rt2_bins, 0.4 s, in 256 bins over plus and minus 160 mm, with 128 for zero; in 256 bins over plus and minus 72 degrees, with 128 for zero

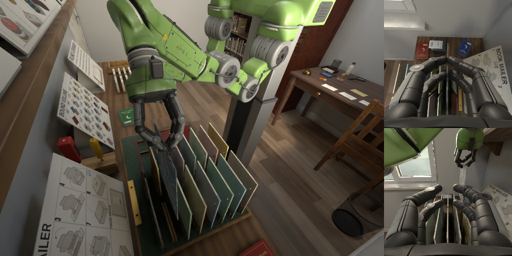R 517 224 393, 0 100 0, 100 0 0, 20, tips 18 -18 146, 18 18 147, -18 18 147, -18 -18 147. L 597 484 442, 1 67 -74, 100 -1 0, 0, tips 18 5 146, 18 -8 146, -18 -8 146, -18 7 146. Base. Camera 655 717 695, -33 -67 -66, -91 40 5

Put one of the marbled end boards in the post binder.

0 140 193 139 128 128 128 215 128 128 128 128 128 128 128 128 128 128 128 128 88 128 141 128 128 128 255 128 128 128 128 128 128 128 128 128 128 128 128 128 128 128
